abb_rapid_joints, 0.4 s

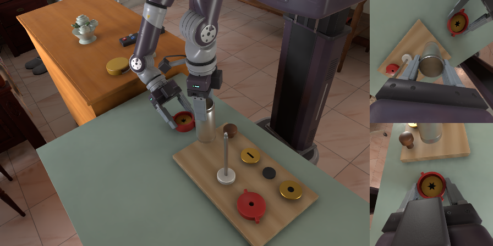R joints -12 97 7 45 -115 -58 39, 486 78 806, -19 74 -64, 97 23 -1, 67. L joints 3 48 12 97 0 22 130, 473 210 946, 1 0 -100, -73 -68 0, 55. Torso joints 829. Base. Camera 739 698 1452, -27 -65 -71, -87 48 -11
T_ROB_R: MoveAbsJ [-12.2,96.5,7.0,44.9,-114.8,-57.7,38.7], vmax, fine, tool0;
T_ROB_R: g_MoveTo 67.0;
T_ROB_L: MoveAbsJ [2.9,48.2,11.9,97.3,0.3,22.1,129.9], vmax, fine, tool0;
T_ROB_L: g_MoveTo 54.5;
Set_torso [829.2];
Set_base [0.0,0.0,0.0];

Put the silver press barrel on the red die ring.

T_ROB_R: MoveAbsJ [-12.1,96.8,6.9,44.7,-114.9,-57.7,38.9], vmax, fine, tool0;
T_ROB_R: g_MoveTo 57.6;
T_ROB_L: MoveAbsJ [-8.9,47.1,11.9,97.1,-0.5,23.6,158.3], vmax, fine, tool0;
T_ROB_L: g_MoveTo 43.9;
Set_base [0.1,-0.2,0.0];
